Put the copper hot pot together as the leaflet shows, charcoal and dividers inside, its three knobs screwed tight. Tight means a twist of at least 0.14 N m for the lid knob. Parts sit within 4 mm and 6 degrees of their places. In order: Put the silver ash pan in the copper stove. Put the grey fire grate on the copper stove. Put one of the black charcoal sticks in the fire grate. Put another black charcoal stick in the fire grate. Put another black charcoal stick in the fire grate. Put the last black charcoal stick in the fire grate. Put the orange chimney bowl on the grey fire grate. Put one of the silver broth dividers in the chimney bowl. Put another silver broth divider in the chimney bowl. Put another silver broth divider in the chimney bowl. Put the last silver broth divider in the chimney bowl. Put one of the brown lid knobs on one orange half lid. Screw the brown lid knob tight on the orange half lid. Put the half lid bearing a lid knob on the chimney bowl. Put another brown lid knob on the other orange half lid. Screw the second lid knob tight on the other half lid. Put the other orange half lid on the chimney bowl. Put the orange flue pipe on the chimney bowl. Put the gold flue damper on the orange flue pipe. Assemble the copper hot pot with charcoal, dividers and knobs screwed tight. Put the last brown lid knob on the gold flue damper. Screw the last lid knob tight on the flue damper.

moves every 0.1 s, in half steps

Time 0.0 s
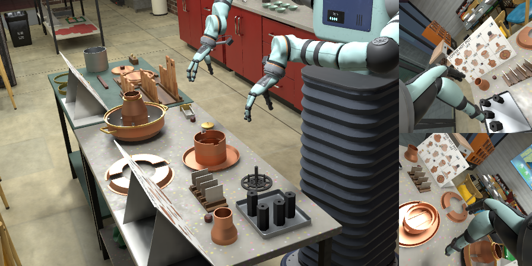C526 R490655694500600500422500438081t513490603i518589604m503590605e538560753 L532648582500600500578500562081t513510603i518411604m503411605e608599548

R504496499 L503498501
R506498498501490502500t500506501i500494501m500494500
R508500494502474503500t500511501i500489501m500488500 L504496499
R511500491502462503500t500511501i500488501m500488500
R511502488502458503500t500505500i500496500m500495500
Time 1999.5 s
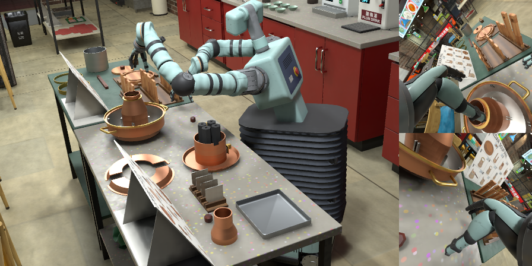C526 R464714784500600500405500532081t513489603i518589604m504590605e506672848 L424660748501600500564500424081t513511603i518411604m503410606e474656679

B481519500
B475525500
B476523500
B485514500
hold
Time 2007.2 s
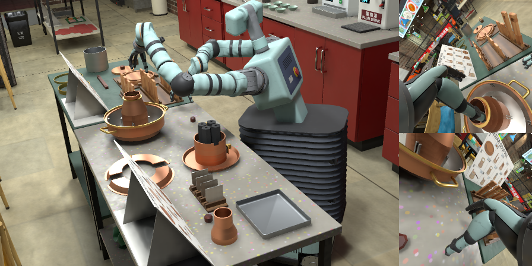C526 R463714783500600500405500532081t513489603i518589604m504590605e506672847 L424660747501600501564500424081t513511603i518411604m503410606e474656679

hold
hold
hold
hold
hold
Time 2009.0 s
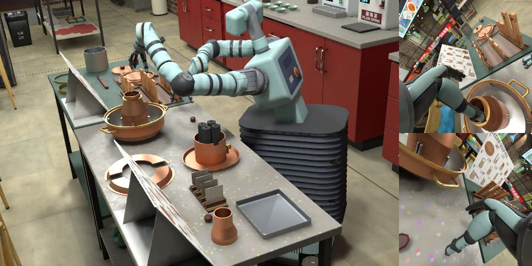C526 R464714782500600500405500532081t513489603i518589604m504590605e507672845 L424661747501600500564500424081t513511603i518411604m503410606e474656677

B477525499
B477524499
B484516500
hold
hold
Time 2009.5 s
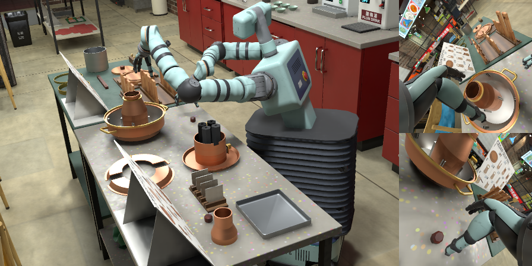C526 R470714767500600501405500532081t513489603i518589604m504590605e512672833 L430660732500600501564501423081t513511603i518411604m503410606e479656665

hold
hold
hold
hold
hold
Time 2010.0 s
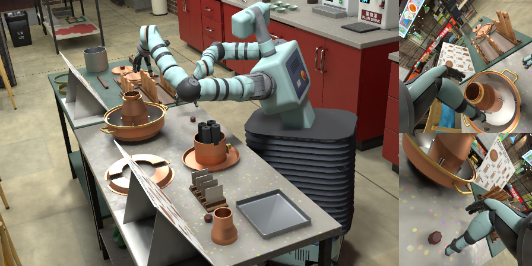C526 R469714768500600500405500532081t513489603i518589604m504590605e511672833 L430660733500600501564500423081t513511603i518411604m503410606e479656665

hold
hold
hold
hold
L504496499 B502498500
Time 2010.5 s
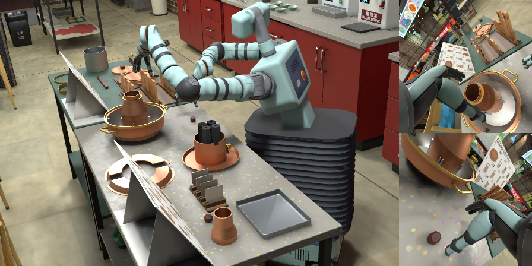C526 R469714768500600500405500532081t513489603i518589604m504590605e512672833 L429660733501600501564500423081t513511603i518411604m503410606e479656665

B510490501
R502498503 B520480501
B525474501
B524476500
B516484500
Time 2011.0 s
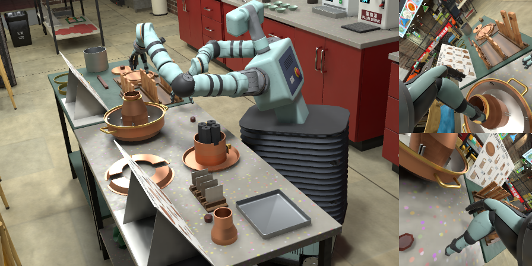C526 R463715783500600499405501532081t513489603i518589604m504590605e506673847 L424661748501600500564499424081t513511603i518411604m503410606e473656678

hold
hold
hold
hold
hold
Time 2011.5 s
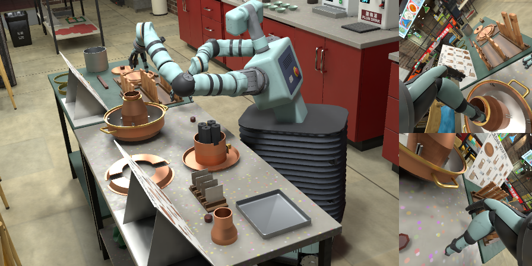C526 R463714782500600500405500532081t513489603i518589604m504590605e505672848 L424660747500600501565500424081t513511603i518411604m503410606e473656679

hold
hold
hold
hold
hold
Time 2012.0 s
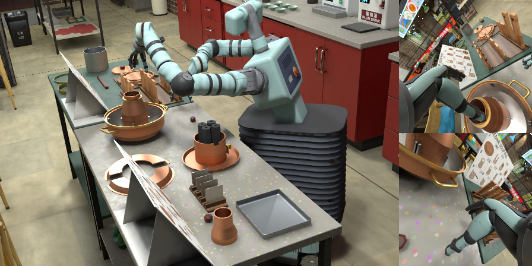C526 R463714783500600500405500532081t513489603i518589604m504590605e505672848 L424660748500600501565500424081t513511603i518411604m503410606e473656679

hold
hold
hold
hold
hold
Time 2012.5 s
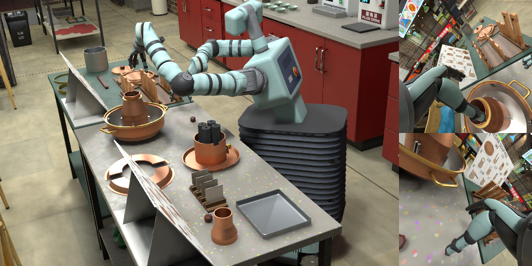C526 R463714783500600500405500532081t513489603i518589604m504590605e505672848 L423660748501600501565500424081t513511603i518411604m503410606e473656679

hold
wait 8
B498502500
B490509499
B480517499
B474522499
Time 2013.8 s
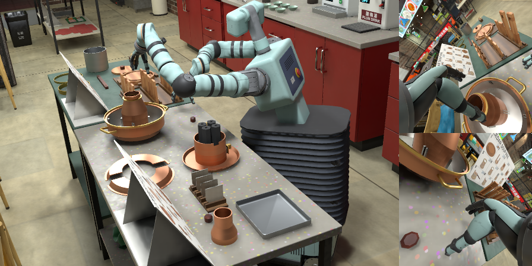C526 R466715777500600499405500532081t513489603i518589604m504590605e508672843 L427661742501600500564500423081t513511603i518411604m503410606e476656674

B476521499
B486513499
hold
hold
hold
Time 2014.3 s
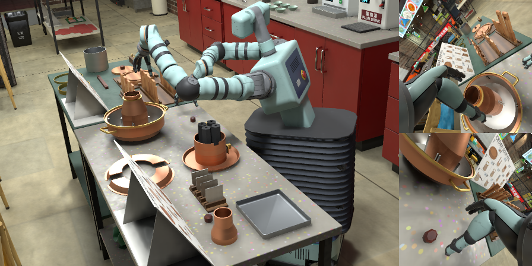C526 R469715772500600499406501533081t513489603i518589604m504590605e512673836 L429661737501600500564499423081t513511603i518411604m503410606e479656667

hold
hold
hold
hold
hold
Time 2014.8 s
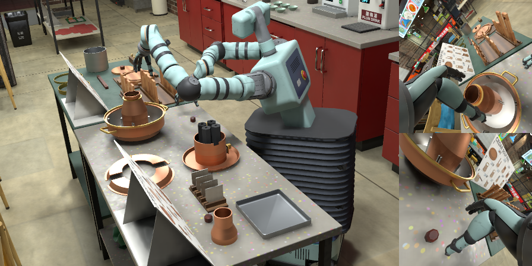C526 R470714770500600500405500533081t513489603i518589604m504590605e512672835 L430660735501600501564500423081t513511603i518411604m503410606e479656667

hold
hold
hold
hold
hold
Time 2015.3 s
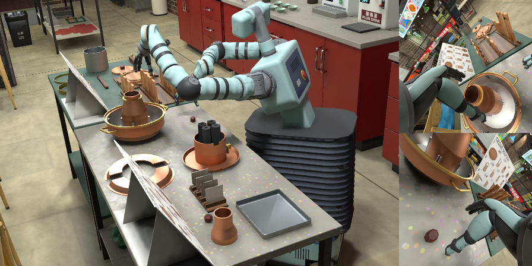C526 R470714770500600500405500533081t513489603i518589604m504590605e512672835 L430660735501600501564500423081t513511603i518411604m503410606e479656667

hold
B504496501
B512487502
B520478503
B524475503
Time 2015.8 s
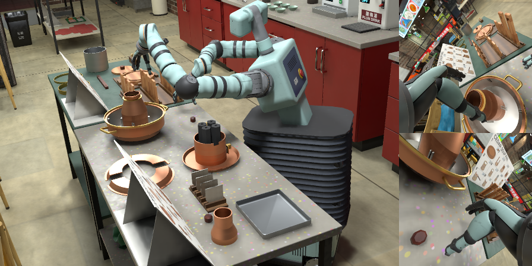C526 R466714778500600500405500532081t513489603i518589604m504590605e509672842 L427660743500600501565500424081t513511603i518411604m503410606e477656673

B520479503
B510489502
hold
hold
hold
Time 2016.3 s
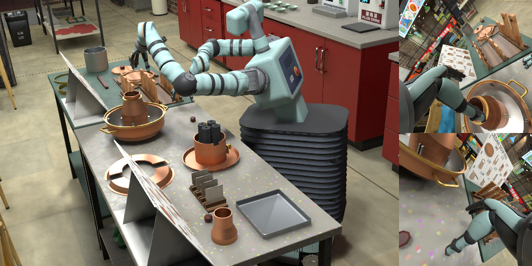C526 R465714782500600500405500531081t513489603i518589604m504590605e506672848 L426660746500600501565501424081t513511603i518411604m503410606e475656679

hold
hold
hold
hold
hold
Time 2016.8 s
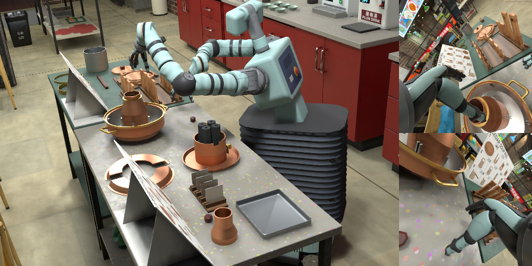C526 R464714783500600500405500532081t513489603i518589604m504590605e506672848 L425660747500600501565500424081t513511603i518411604m503410606e475656679

hold
hold
hold
hold
hold
hold
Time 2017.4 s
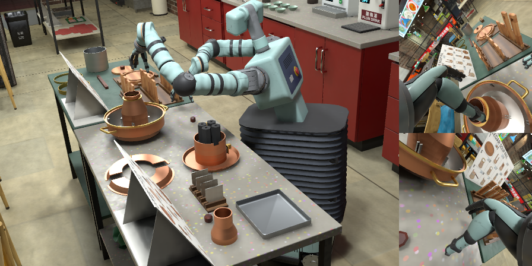C526 R464714783500600500405500532081t513489603i518589604m504590605e506672848 L425660747501600501565500424081t513511603i518411604m503410606e475656679

hold
hold
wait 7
B497503500
B489512499
B479523498
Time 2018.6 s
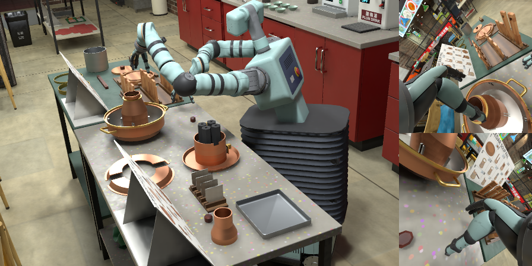C526 R465715780500600499405501532081t513489603i518589604m504590605e507672845 L426661745501600500565499424081t513511603i518411604m503410606e476656676

B474528498
B477525499
B486516499
hold
hold
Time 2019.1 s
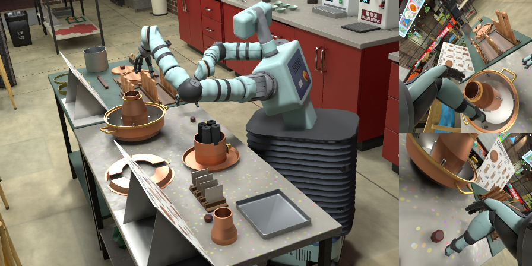C526 R470714767500600500405500532081t513489603i518589604m504590605e512673833 L431660731500600501565501424081t513511603i518411604m503410606e480656665

hold
hold
hold
hold
hold
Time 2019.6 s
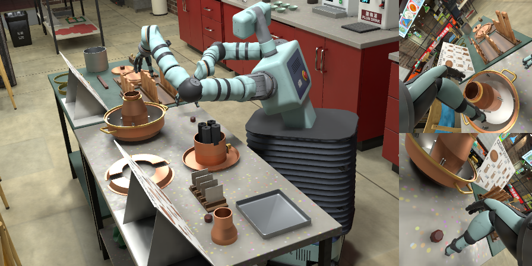C526 R470714767500600500405500532081t513489603i518589604m504590605e512672833 L431660732500600501565500424081t513511603i518411604m503410606e480656664

hold
hold
hold
hold
hold
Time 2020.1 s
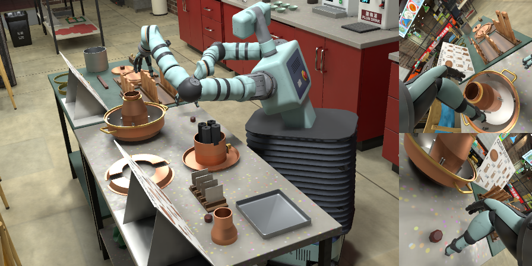C526 R470714768500600500405500532081t513489603i518589604m504590605e512672833 L431660733500600501565500424081t513511603i518411604m503410606e480656664

hold
B505495500
B515485499
B523476499
B525473499
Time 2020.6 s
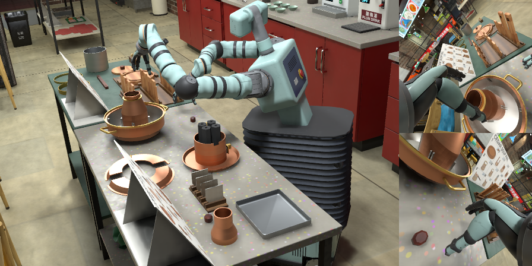C526 R466714778500600500405500532081t513489603i518589604m504590605e509672841 L427661743501600501564500424081t513511603i518411604m503410606e477656673

B520478499
B510489500
hold
hold
hold
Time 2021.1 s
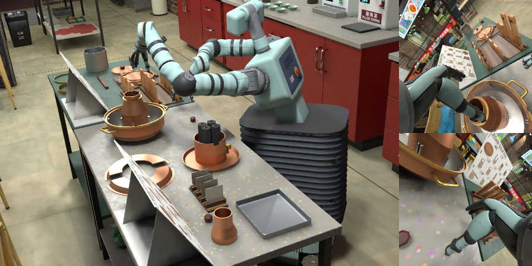C526 R465714782500600500405500532081t513489603i518589604m504590605e507672848 L426660747500600501564501424081t513511603i518411604m503410606e475656679

hold
hold
hold
hold
hold
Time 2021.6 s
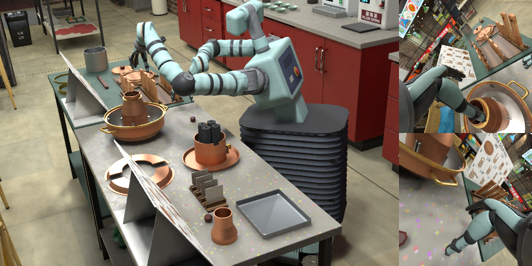C526 R464714783500600500405500532081t513489603i518589604m504590605e507672848 L425660748500600501564500423081t513511603i518411604m503410606e474656680

hold
hold
hold
hold
hold
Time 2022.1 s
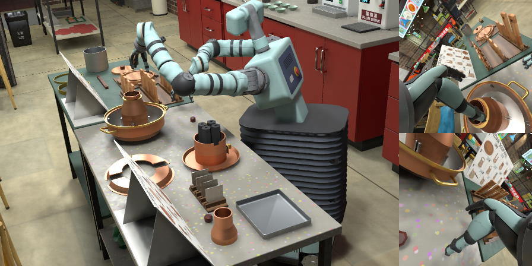C526 R464714783500600500405500532081t513489603i518589604m504590605e507672848 L425660748501600501564500423081t513511603i518411604m503410606e474656680

hold
hold
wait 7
B497503500
B489512500
B479521500
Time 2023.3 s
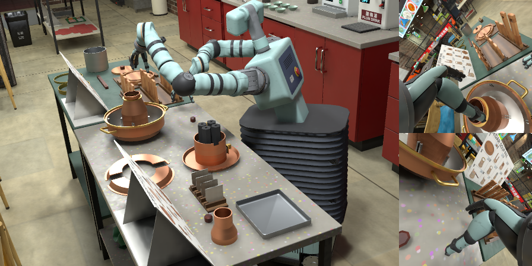C526 R465715782500600499405501532081t513489603i518589604m504590605e508672845 L425661747501600500564499423081t513511603i518411604m503410606e475656676

B476525501
B480521501
B489511500
hold
hold
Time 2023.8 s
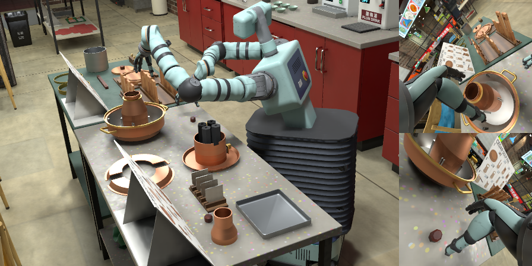C526 R470714769500600500405500532081t513489603i518589604m504590605e512673835 L430660734501600501564500424081t513511603i518411604m503410606e479656666

hold
hold
hold
hold
hold
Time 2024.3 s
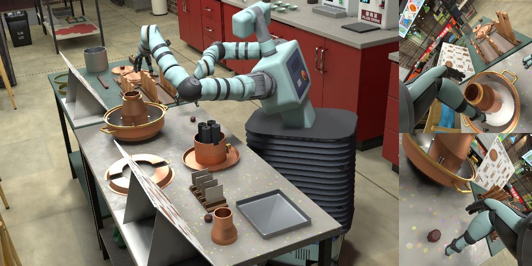C526 R470714769500600500405500532081t513489603i518589604m504590605e512672834 L430660734500600501565500424081t513511603i518411604m503410606e480656666

hold
hold
hold
hold
hold
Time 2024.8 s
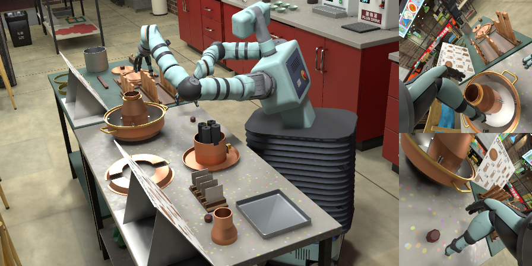C526 R470714769500600500405500532081t513489603i518589604m504590605e512672834 L430660734501600501564500424081t513511603i518411604m503410606e480656666

B501499500
B509492501
B519482502
B525477502
B523479502
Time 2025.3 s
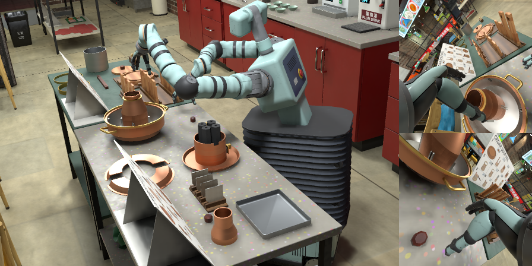C526 R466714778500600500405500532081t513489603i518589604m504590605e508673843 L426660742501600501565500424081t513511603i518411604m503410606e476656675

B514487501
hold
hold
hold
hold
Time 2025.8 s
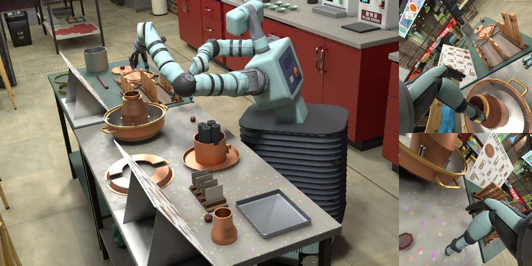C526 R464714781500600500405500532081t513489603i518589604m504590605e505672847 L425660745500600501565501424081t513511603i518411604m503410606e475656678

hold
hold
hold
hold
hold
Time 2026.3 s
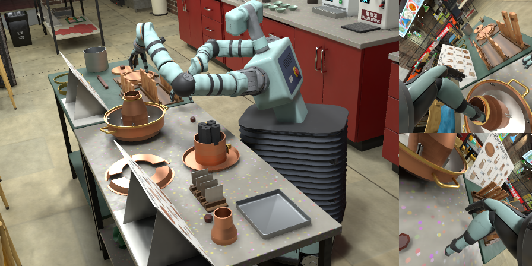C526 R464714782500600500405500532081t513489603i518589604m504590605e505672847 L424660746500600501565500424081t513511603i518411604m503410606e474656678

hold
hold
hold
hold
hold
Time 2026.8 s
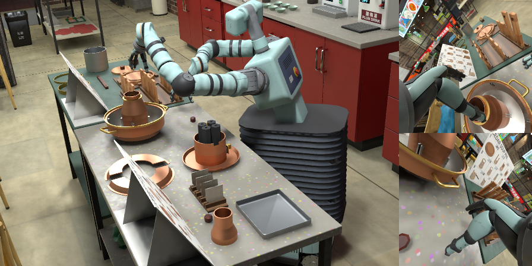C526 R464714782500600500405500532081t513489603i518589604m504590605e505672847 L424660746501600501565500424081t513511603i518411604m503410606e474656678

hold
hold
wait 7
B498502500
B490509499
B480519499
